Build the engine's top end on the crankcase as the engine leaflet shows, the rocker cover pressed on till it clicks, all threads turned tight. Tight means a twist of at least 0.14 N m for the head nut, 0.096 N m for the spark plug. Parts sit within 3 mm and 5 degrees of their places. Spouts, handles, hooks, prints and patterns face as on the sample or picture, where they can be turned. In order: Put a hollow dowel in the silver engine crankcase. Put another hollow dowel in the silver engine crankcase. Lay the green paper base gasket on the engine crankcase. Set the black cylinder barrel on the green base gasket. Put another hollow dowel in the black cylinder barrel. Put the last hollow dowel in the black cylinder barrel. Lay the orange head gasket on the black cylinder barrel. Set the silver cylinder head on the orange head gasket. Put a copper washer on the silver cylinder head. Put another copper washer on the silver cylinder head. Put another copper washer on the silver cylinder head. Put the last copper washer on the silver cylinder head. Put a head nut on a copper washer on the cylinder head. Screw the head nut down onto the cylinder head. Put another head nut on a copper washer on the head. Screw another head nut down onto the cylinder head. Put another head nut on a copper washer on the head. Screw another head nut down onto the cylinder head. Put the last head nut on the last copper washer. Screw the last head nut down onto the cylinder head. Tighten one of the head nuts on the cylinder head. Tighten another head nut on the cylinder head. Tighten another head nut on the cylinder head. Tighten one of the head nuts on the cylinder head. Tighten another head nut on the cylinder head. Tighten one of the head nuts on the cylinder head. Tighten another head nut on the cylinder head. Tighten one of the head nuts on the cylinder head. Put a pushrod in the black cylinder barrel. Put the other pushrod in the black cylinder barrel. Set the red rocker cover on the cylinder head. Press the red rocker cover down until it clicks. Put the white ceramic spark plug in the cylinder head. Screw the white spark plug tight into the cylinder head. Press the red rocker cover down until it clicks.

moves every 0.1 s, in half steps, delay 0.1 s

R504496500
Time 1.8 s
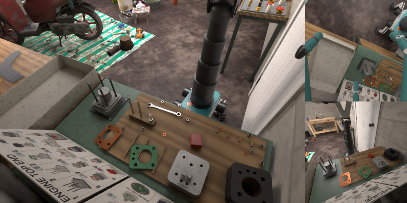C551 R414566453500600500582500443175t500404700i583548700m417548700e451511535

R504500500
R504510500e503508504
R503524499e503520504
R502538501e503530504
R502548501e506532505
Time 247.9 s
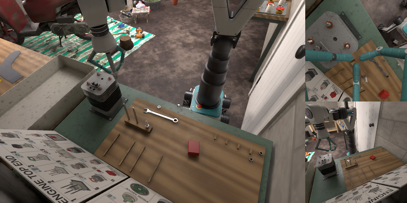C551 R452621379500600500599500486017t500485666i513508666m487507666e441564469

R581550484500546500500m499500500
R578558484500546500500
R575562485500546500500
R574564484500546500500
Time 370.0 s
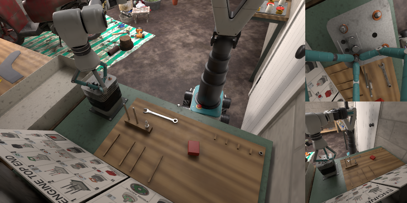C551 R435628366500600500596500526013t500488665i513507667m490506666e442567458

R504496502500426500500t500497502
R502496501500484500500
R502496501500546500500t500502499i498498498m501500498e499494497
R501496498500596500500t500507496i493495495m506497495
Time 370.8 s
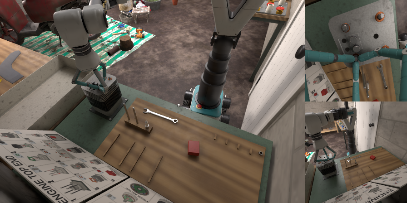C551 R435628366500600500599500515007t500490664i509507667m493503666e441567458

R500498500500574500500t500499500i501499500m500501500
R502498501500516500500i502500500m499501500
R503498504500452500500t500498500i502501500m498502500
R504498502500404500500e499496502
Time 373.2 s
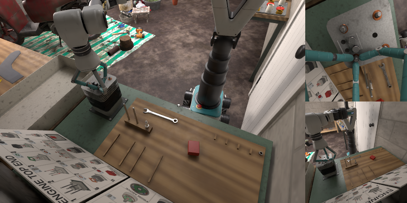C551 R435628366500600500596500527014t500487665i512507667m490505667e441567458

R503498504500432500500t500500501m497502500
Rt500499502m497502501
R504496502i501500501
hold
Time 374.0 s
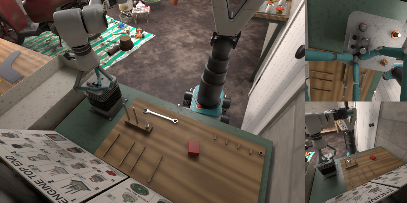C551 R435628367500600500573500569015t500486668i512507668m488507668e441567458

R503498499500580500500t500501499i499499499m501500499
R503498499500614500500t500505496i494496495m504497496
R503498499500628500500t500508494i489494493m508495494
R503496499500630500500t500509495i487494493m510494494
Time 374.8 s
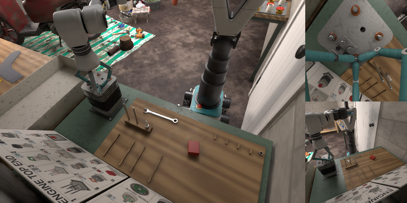C551 R435628366500600500596500471007t500490665i509506667m492504666e442568458

R504498502500426500500t500497501i503501500m497502500
R504498502500388500500t500497500i503501500
R505498503500372500500t500498500
R505498503500368500500
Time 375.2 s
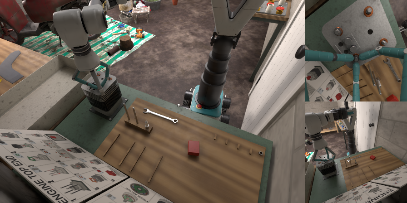C551 R435628366500600500600500508014t500487666i513506667m489506666e442567458

R504496505500376500500t500500502i498500501m501499502
R503496504500408500500t500503502i496499501m503498502e499494502
R503496504499452502500
R502496501499516502500t500499500i496498500
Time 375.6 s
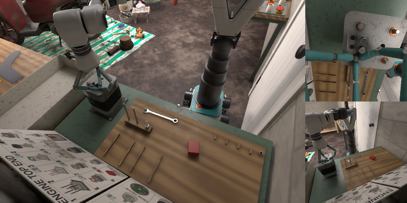C551 R435628367500600500576500565011t500487668i511507668m491505668e442567458

R503498499500574500500t500503497i496497497m504498497
R503498499500612500500t500508495i491494494m508496494
R501498498500628500500t500510494i489494492m510494493
R501498498500630500500t500507496i488494492m510494493
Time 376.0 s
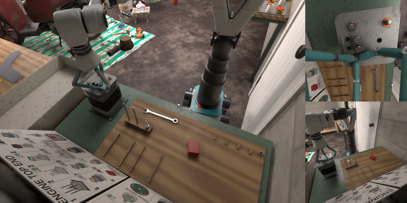C551 R435628367500600500594500533008t500490665i510506668m492505667e441567458

R500498500500624500500t500505498i491494494m508495495
R502498501500592500500t500501500i498497499m503499499
R502498501500550500500t500499501i501500501m500501501
R504498502500484500500t500498500i502500500m499502500e500496500
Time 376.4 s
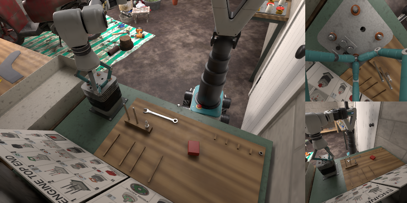C551 R435628366500600500596500471007t500490665i509506667m492504667e442568458

R504498502500426500500t500497500i503501500m498502500
R504498502500388500500t500496500i503501500m497502500
R505498503500372500500
R505498503500370500500m498501500
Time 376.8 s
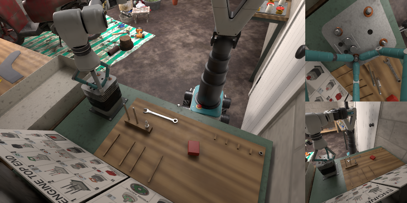C551 R435628366500600500600500508014t500487665i512507667m490506667e442567458

R505496503500376500500t500500502i498499500m502499500
R503496504499408502500t500502502i496498500m504498500
R504496502499450502500
R502496501499516502500t500504501i500499500e499494497
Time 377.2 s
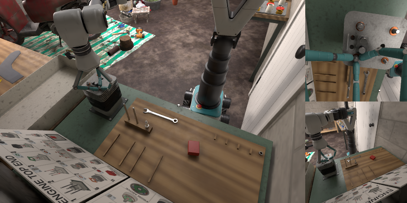C551 R436628367500600500576500565011t500487667i511507668m492505667e442568458

R503498499500574500500t500502499i497498498m502499499
R501498498500612500500t500504497i494496496m505497497
R502498501500628500500t500502498i494497497m503497498
R500498500500632500500
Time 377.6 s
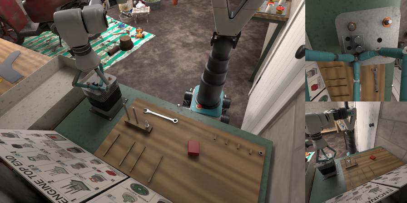C551 R435628366500600500594500533008t500490666i511506667m493505667e441567458

R500498500500624500500i496498498m503498498
R500498500500592500500i499499500m501500500
R502498501500550500500t500499500i501500500m500501500
R502498501500484500500i502501500m499501500
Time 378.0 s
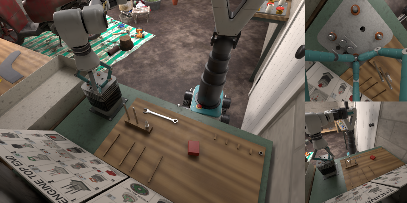C551 R435628366499600500596501471008t500490666i510506667m492505667e442568458

R504498502500426500500t500497500i503501500m498501500e499494502
R504498502500386500500t500497500i503501500m498501500
R505496503500370500500
R505496503500370500500t500499501m497502500
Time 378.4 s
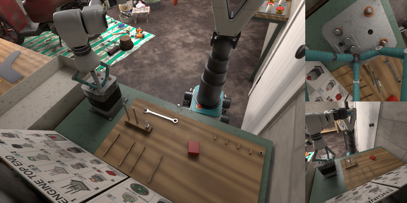C551 R435628366500600500600500508014t500486666i513507667m490506667e441567458

R504496505500378500500m497502500
R503498504500412500500t500499501
Rt500499501
Rm499500500
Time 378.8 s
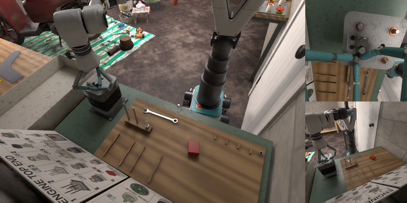C551 R435628367500600500576500564017t500485667i514507667m487508667e441567458

hold
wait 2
R504496502500496500500t500505500i496498500m504498500
R504496502500500500500
R504496500500536500500t500505500i496498500m504498500
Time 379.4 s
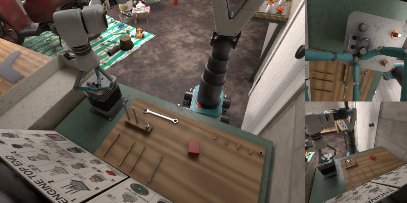C551 R435628367500600500573500568016t500486667i513507667m487507667e441567458

R503496499500578500500t500502499i498499499m501499499
R503498499500614500500t500505496i494497496m504497497e500496500
R503498499500628500500t500504497i495498497m503498498
R503498499500630500500t500504498i494497497m504498498
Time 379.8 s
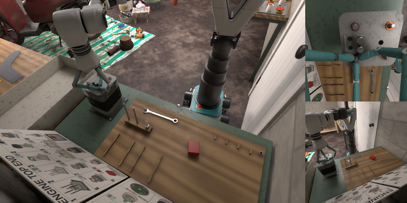C551 R435628367500600500591500541009t500490667i511506667m491505666e441567458

R503498499500624500500t500503499i495498498m503499499
R502498501500592500500t500501500i498499500m501499500
R504498502500550500500t500499500i501500500m499500500
R504498500500484500500t500498500i501501500m499501500
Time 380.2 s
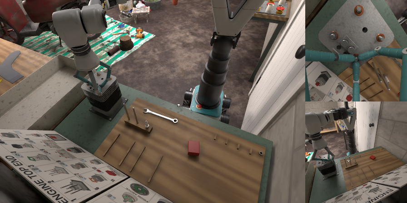C551 R435628366500600500597500475009t500490666i511506668m491505666e441567458

R504498500499426502500t500497500i502502500m498501500
R504498502499388502500i502502500m497502500
R505498503499370502500t500498500m498501500
R504498505502368501500i501500500
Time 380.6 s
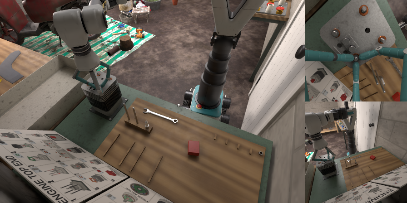C551 R435628366500600500600500499014t500487666i513507668m489506666e442567458

R503498504502376501500t500501501i497499500m502499501e500496500
R503496504500408500500t500503502i495498500m503498501
R504496502500452500500m504498501
R504496502500516500500t500499500i499499499m501500500
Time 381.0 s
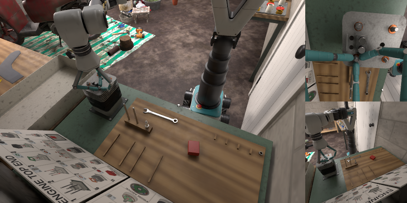C551 R435628367500600500578500562012t500487667i511507668m490506667e441567458

R503498499500574500500t500503496i496497496m503498497
R503498499500612500500
R501498498499630502500t500505498i495497498m504498498
R501498498500632500500i494497497m504497498
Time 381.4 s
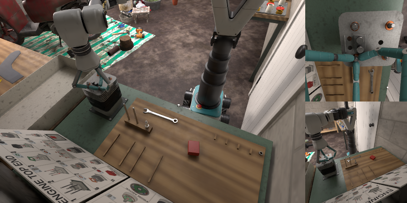C551 R435628367500600500591500541008t500490665i510506667m492505666e442567458

R500498500500624500500i496498499m503498499e500498500
R502500501500592500500t500500499i498500499m501499499
R502500501500548500500t500499500i500501500m499500500
R504500502500484500500t500498500i501501500m498501500
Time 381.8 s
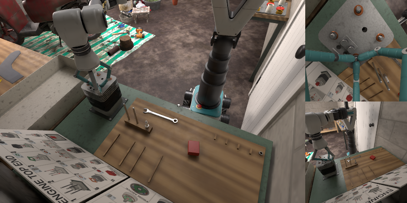C551 R435628366500600500597500475007t500490665i510505667m493505666e442567458

R504498502500426500500t500497500i502502500m497501500
R504498502500388500500i502501500m498501500
R505496503500372500500
R505496503500368500500m498501500
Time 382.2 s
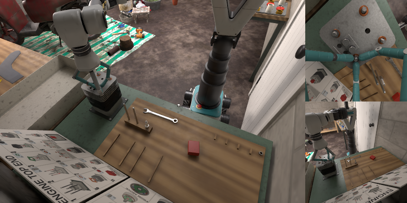C551 R435628366500600500600500499013t500487665i512507666m490506666e442567458

R505496503500376500500t500500502i499499501m501499501
R504496502499408502500t500502502i497498501m503498501
R504498502499452502500t500502502i496498501
R502498501499516502500t500504501i500501500e499494502
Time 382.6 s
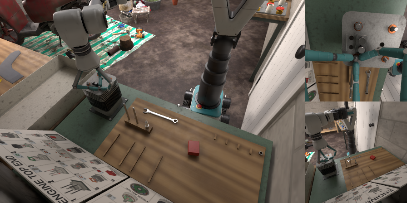C551 R436628367500600500578500562012t500487667i511506667m491505667e442568458

R502498501500574500500t500502499i497498498m502499499
R501498498500612500500t500503498i495497497m504498498
R502498501500630500500t500503497i493496497m505497497
R500498500500632500500t500503499
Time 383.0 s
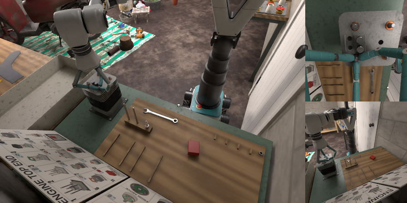C551 R435628367500600500591500541009t500489666i511506667m492504667e441567458

R500498500500624500500t500502499i495497498m504498498
R500498500498592499500t500501500i499499499m502500499
R502498501500548500500t500499500i501500500m500501500
R504498502500484500500t500498500i502501500m499501500
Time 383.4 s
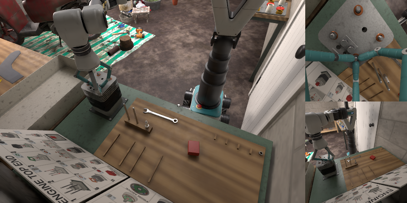C551 R435628366500600500597500475008t500490666i510506667m492504667e442568458

R504498502500426500500t500497500i503501500m498501500
R504498502500388500500t500497500i503501500m497502500e499494502
R505498503500370500500
R505496503500368500500m497502500
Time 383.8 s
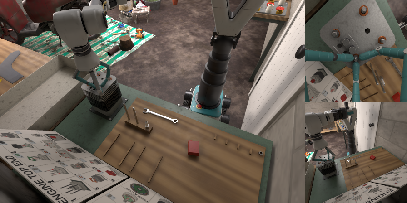C551 R435628366500600500600500499013t500487666i513507667m490506667e442568458

R505496503500378500500t500499501
R503496504500412500500m498501500
Rt500499501
hold
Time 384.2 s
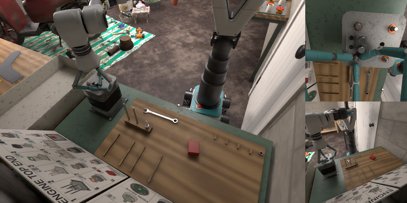C551 R436628367500600500579500562017t500485667i514507667m487507667e441567458

hold
hold
hold
R502498501499496502500t500505500i496498500m504498500
R502498501500500500500
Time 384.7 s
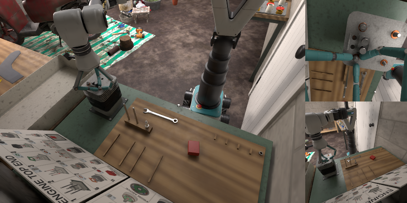C551 R435628367500600500573500568018t500485667i514507667m487508667e441567458

R503498499500536500500t500505500i496498500m504497500
R504496500500580500500t500501499i498499499m502499499
R503498499500614500500t500504498i494497497m505497497
R503498499500628500500t500503498i494498497m504498498e500498500
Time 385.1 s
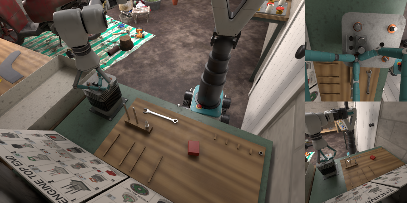C551 R435628367500600500587500549009t500490667i511505668m491505667e441567458

R503498499500630500500t500504498i494497497m504497498
R503498499500622500500t500503499i495498498m503498499
R503498499500592500500t500501499i498499499m501499499
R502498501500550500500t500499500i501500500m499500500
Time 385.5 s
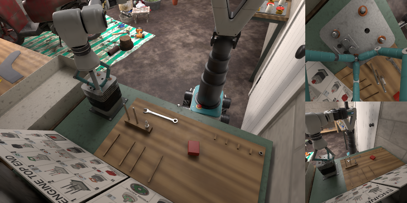C551 R435628366500600500598500481009t500490666i511505668m492505667e441567458

R504498502500484500500t500498500i501501500m499501500
R504498502499426502500t500498500i502502500m498502500
R505498503499388502500t500497500i503502500m497502500
R505498503500372500500t500497500i502501500
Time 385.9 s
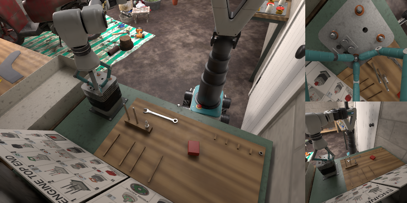C551 R435628366500600500600500490013t500488666i512507668m490506667e441567458

R504496502500368500500
R504496502500376500500t500502501i497499500m502499501e500496500
R504498502500408500500t500503501i495498500m503498501
R503498504500452500500t500504501m503498501
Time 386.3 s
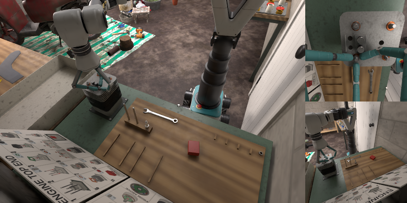C551 R435628366500600500582500557014t500487667i512507668m489507667e441568458

R504498502500516500500t500500501i499500500m500499500
R502498501500574500500t500503497i496497496m504498497
R503498499500612500500i496497497
R503498499499628502500t500505498i495496497m504498498
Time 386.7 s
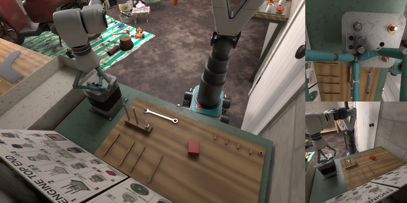C551 R435628367500600500587500549009t500489666i511506667m492505666e441567458

R501498498500630500500i494497498e500500500
R500498500500624500500t500502500i496498499
R502498501500592500500t500500499i499500499m501499499
R502500501500550500500t500499499i501501500m499500500
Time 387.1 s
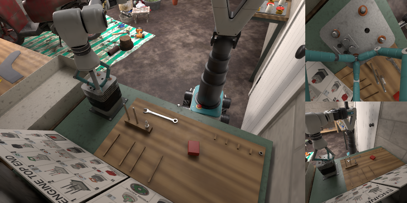C551 R435628366500600500598500481007t500490666i510505667m493505666e441567458

R504498502500484500500t500498500m498501500
R504498502500426500500t500497500i502502500m498501500
R505498503500388500500i502501500m498502500
R505498503500372500500m498501500
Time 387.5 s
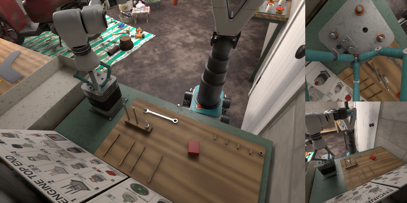C551 R435628366500600500600500490012t500488665i512506667m491506666e442567458

R505496503500370500500t500499501m497502501e499494502
R504496502499378502500t500499502i501501501m497501501
R504496502499412502500t500499502
R502496501499450502500t500499501
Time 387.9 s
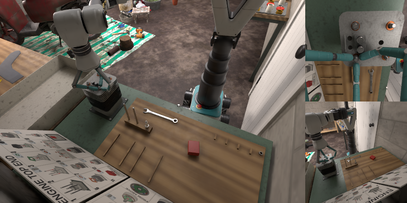C551 R436628367500600500582500557016t500486667i513507667m488507667e441567458

Rm499500500
hold
hold
hold
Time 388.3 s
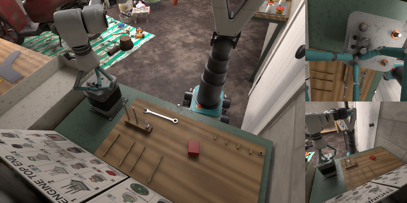C551 R435628366500600500573500568018t500485667i513507668m487507667e441567458

R504480502
R509462500
R535450489500508500500
R567452476500514500500t500497500i502502500m498501500
R601472462500522500500t500491500i507504500m493504500
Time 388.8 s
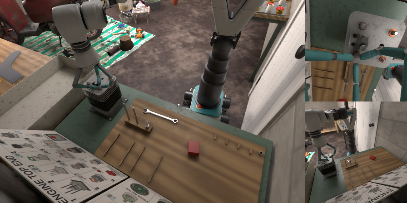C551 R437624366500600500574501567018t500485667i513507668m487508667e441566457

R622494453500526500500t500486500i512507500m488507500
R632512450500528500500
R635520449498530499500
R636522447498530499500e517518428
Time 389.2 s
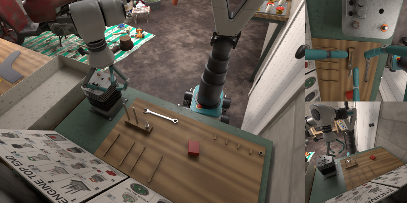C551 R454622359499600499582501557043t500472667i524514668m476514667e442567449

R636522447498530499500e521520425
R636522447498530499500e525516418
R636524447498530499500e531524415
R636524447498530499500e536526413
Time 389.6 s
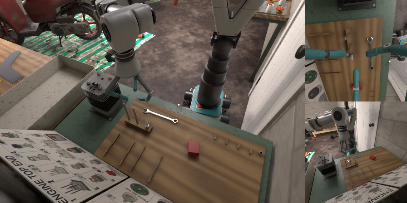C551 R475626350499600499591501542046t500470667i526515668m475515667e446571436

R635524449498528499500
R635526449498528499500
R635528449498530499500
R633532448498530499500
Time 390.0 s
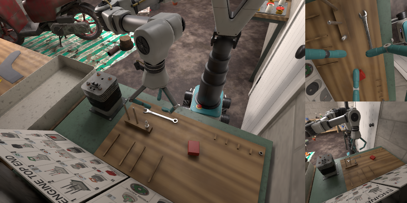C551 R497630341499600498596501527046t500470667i526515668m475515667e453575420

R634536451498530499500
R632538450496530498500
R632540450496530498500e576530420
R632544450496530498500e581528423
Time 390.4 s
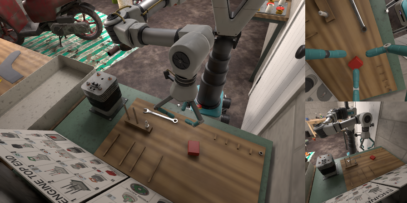C551 R518636332499600498599501510046t500470667i526515668m475515667e464580405

R631544449496530498500
R630546450498528499500
R630546450498528499500
R630548450498530499500
